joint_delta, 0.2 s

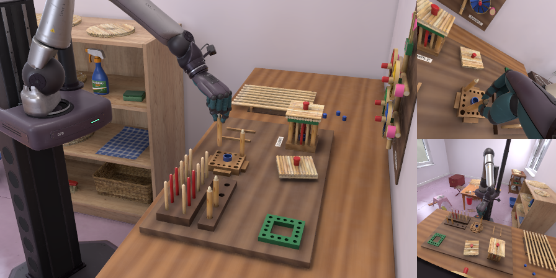R joints -39 23 4 109 -62 30 91, 477 290 155, 6 0 -100, 100 4 6, 2, tips 15 34 124, 16 58 125, 7 45 62, -10 43 56, -22 41 51. Torso joints 671. Base. Camera 1224 -633 684, -58 68 -45, 76 65 0

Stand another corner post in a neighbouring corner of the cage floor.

R483519486506469487544498t501510497i502491497m500500500r500500500l500500500 B500500500
